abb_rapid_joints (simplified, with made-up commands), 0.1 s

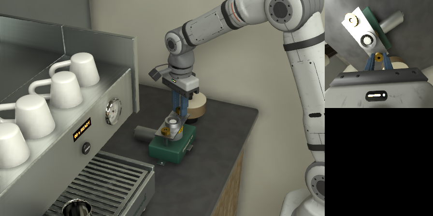R joints 24 21 105 0 54 -84, 515 -204 102, 0 0 -100, 87 -49 0, 23. Torso joints 502. Base. Camera 121 906 864, 32 -78 -54, -93 -37 0
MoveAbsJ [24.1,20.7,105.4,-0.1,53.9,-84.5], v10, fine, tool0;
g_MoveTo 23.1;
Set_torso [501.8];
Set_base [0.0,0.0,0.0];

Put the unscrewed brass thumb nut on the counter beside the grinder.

MoveAbsJ [24.1,20.4,105.6,-0.1,53.8,-115.0], v20, fine, tool0;
g_MoveTo 15.0;
Set_base [-0.1,0.0,0.0];
